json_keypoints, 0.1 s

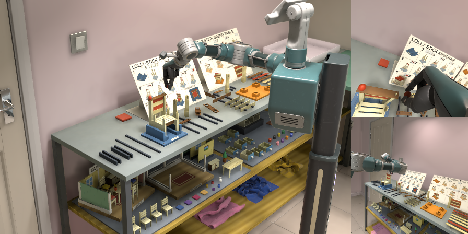R 600 -107 208, 7 8 -99, 77 -63 1, 3, tips 15 33 125, 16 57 126, 6 44 65, -10 41 58, -21 41 52. Base. Camera -211 1771 1037, 34 -83 -43, -92 -38 1
{"arm": {"points": [591.5, -115.9, 327.2, 591.6, -99.4, 207.8, 609.2, -113.7, 207.9], "thumb": [15.1, 32.9, 124.6], "index": [15.9, 56.7, 126.1], "middle": [6.0, 44.4, 64.8], "ring": [-9.9, 41.4, 57.7], "little": [-21.5, 40.9, 52.1]}, "base": [0.0, 0.0, 0.000]}

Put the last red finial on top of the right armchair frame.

{"arm": {"points": [600.5, -100.8, 333.6, 600.9, -85.2, 214.2, 616.6, -97.6, 214.3], "thumb": [16.1, 41.0, 122.4], "index": [17.2, 48.5, 123.5], "middle": [6.0, 44.4, 64.6], "ring": [-10.0, 41.2, 58.0], "little": [-20.9, 40.6, 52.6]}, "base": [0.0, 0.1, 0.000]}
